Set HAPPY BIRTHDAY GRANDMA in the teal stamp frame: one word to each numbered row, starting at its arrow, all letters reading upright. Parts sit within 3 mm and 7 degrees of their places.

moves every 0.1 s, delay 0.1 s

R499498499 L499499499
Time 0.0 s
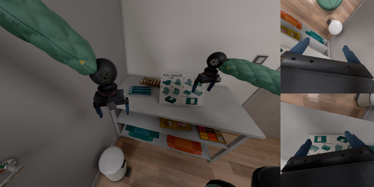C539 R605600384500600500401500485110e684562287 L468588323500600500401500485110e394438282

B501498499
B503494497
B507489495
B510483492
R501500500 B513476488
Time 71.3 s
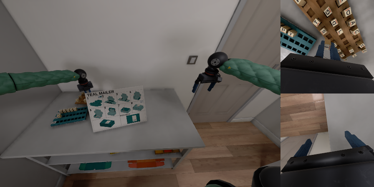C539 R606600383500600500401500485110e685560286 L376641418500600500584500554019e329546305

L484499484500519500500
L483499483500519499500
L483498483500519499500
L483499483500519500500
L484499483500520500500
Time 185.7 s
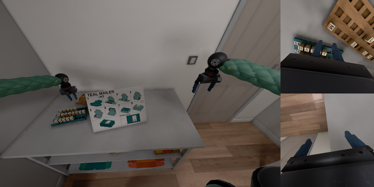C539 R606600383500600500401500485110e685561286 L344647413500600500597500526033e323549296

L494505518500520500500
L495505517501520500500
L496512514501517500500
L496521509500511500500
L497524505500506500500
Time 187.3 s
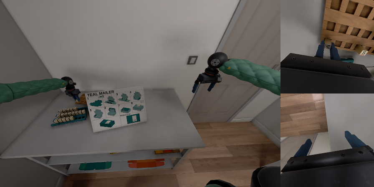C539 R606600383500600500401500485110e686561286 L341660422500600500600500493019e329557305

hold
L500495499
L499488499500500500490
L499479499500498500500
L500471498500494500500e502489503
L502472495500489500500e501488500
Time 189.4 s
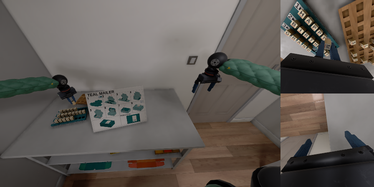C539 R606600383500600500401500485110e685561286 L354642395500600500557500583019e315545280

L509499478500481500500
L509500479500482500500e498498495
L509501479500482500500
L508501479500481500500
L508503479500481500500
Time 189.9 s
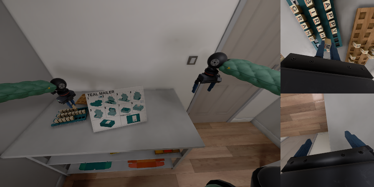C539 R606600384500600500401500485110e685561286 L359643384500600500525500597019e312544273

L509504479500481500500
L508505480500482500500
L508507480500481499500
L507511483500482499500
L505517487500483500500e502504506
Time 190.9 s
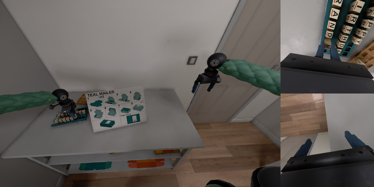C539 R606600384500600500401500485110e685561286 L364655371500600500475500597019e310549269

hold
L499499499
hold
hold
hold
L499503499
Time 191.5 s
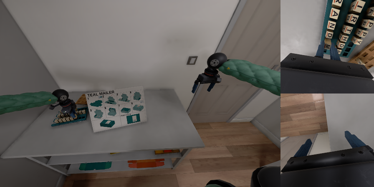C539 R606600384500600500401500485110e685561286 L364655371500600500475500597019e310549269

L499507499
L499508499
L500507499
L500507499
L500507499
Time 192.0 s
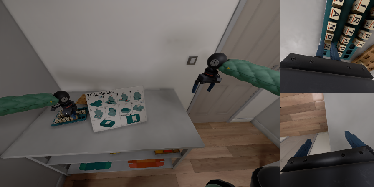C539 R606600384500600500401500485110e685561286 L364659371500600500475500597019e310550270

hold
hold
hold
L500499499500500500514
hold
hold
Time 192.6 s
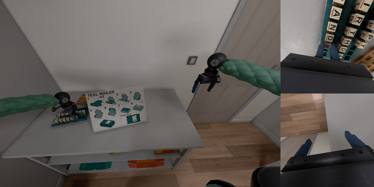C539 R606600384500600500401500485110e685561286 L364661371500600500475500597020e310551271

hold
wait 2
L499495499
L499487499
L501478504500501500500
L503471513500503500500e505488512
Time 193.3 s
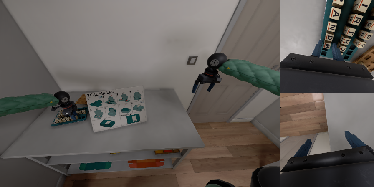C539 R606600384500600500401500485110e686561286 L364657371500600500476500597033e310550270

L506473526500505500500
L511478542500508500500
L513487550500510500500
L513494555500511500500e527498555
L513497554500510500500e530500555
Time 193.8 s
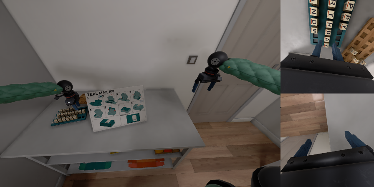C539 R606599384500600500401500485110e685561287 L369646391500600500489500599033e318544288

L514498554501510500500e531502551
L513498554501511500500
L512498553501511500500
L513500552501510500500
L513501554501510500500
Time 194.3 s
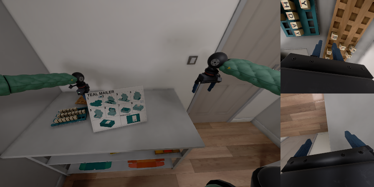C539 R606600383500600500401500485110e685561286 L376646420500600499508501600033e334547311

L512504552501511500500
L511509549501510500500
L508517538501508501500
L505524522501505501500e533521527
L500525508
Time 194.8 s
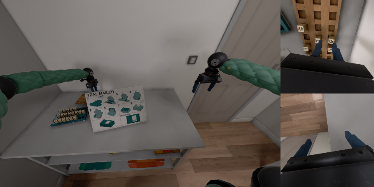C539 R605600383500600500401500485110e685561285 L382652445500600499525501597033e352555329

L499520501
L498511498
hold
L499500499
hold
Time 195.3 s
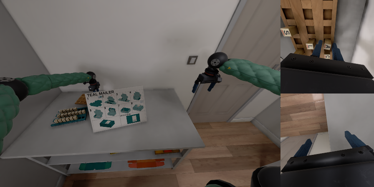C539 R606600383500600500401500485110e685561285 L382660446500600500526500597033e354559330

hold
L499499498500500500479
L499499498
hold
hold
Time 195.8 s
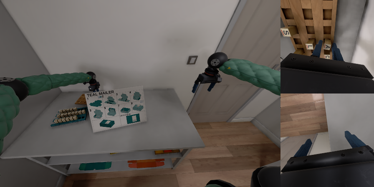C539 R605600383500600500401500485110e685561285 L382660446500600500526500597020e354559330

hold
hold
L499494499
L499487499500500500490
L499476497500499499500
L499466494500497499500
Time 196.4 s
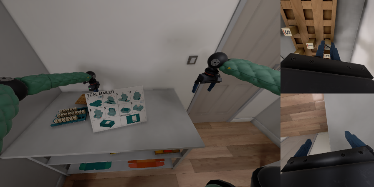C539 R605600383500600500401500485110e685561285 L382657446500600500526500597019e352556329

L497463483500495500500
L494471467500493500500
L490479453500491500500
L490488446500490499500
L490494443499490500500e471492468
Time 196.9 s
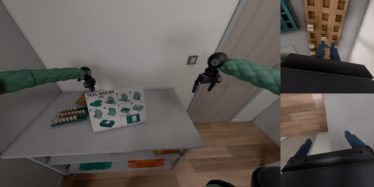C539 R605600383500600500401500485110e685561285 L379643431500600501514499599019e337546314

L490498443499490500500e473493467
L491500444499490500500e475496467
L491501443499490499500e475498464
L490500442500490499500
L489501443500490500500
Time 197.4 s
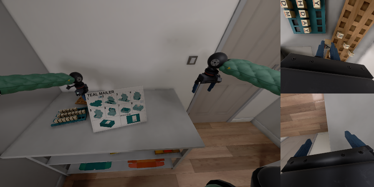C539 R606600383500600500401500485110e685561286 L375642402500600501495499600019e321543292

L490504444499490500500
L491508447499490499500e483506465
L492515454499491499500e487506472
L494522469500493500500
L497524482500495500500
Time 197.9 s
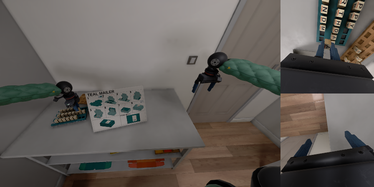C539 R606600384500600500401500485110e685561287 L371647376500600500478500598019e312545273

L499520492
L500511498
hold
hold
L499498498
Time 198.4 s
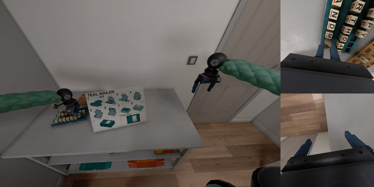C539 R606600384500600500401500485110e685561286 L370654373500600500475500597019e311548273

hold
hold
hold
L501499500
hold
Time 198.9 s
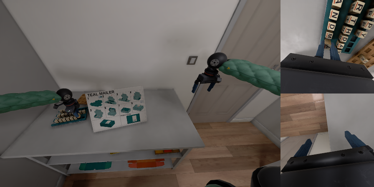C539 R606600384500600500401500485110e685561286 L370654373500600500475500597019e311548273

L500499499
hold
hold
L499502498
L498506498
L498508498
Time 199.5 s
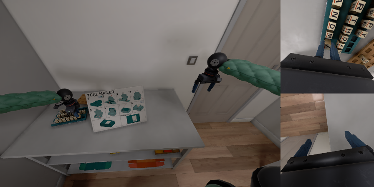C539 R606600384500600500401500485110e685561286 L370656373500600500475500597019e311549273

L499508498
L500508499
L500507499
hold
L500500499
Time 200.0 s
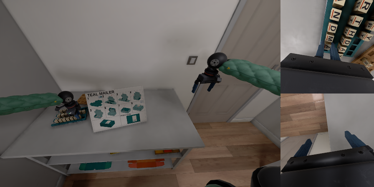C539 R606600384500600500401500485110e685561286 L370660373500600500475500597019e312550274

hold
hold
L499499499500500500525
hold
hold
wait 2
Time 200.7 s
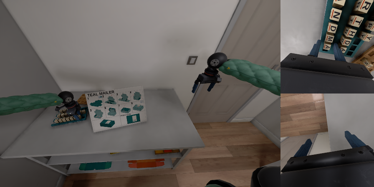C539 R606600384500600500401500485110e685561286 L370660373500600500475500597044e312550274

hold
L500495499
L500489499e503495506
L500478499
L500467500
L501457504
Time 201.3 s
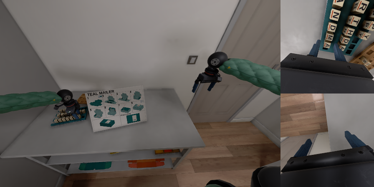C539 R606599384500600500401500485110e685561286 L370652373500600500475500597044e311546272

L503452509e503485506
L506452516e506482513
L508454523e510482521
L508465524
L508472524
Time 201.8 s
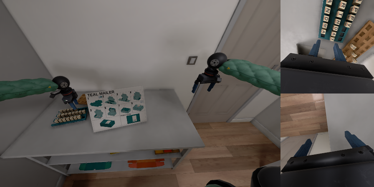C539 R606600384500600500401500485110e685561287 L373630381500600500475500597044e313538276

L507479520
L505486514
L502492507
hold
hold
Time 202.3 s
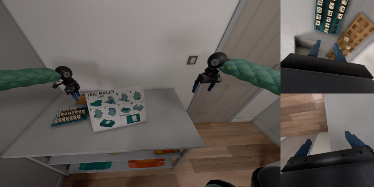C539 R606600383500600500401500485110e685561286 L376622389500600500475500597044e316536281

hold
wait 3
L499499498
hold
hold
hold
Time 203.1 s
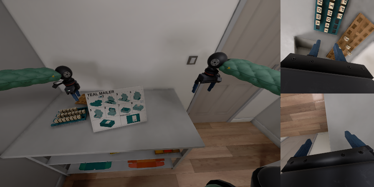C539 R606600384500600500401500485110e685561286 L376622389500600500475500597044e316536281

hold
hold
hold
hold
hold
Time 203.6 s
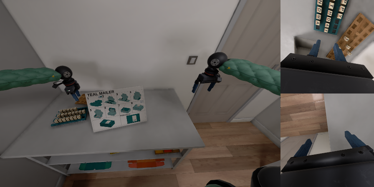C539 R606600384500600500401500485110e685561286 L376622389500600500475500597044e316536281

hold
hold
hold
hold
hold
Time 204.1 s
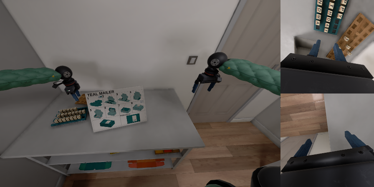C539 R606600384500600500401500485110e685561286 L376622389500600500475500597044e316536281

done
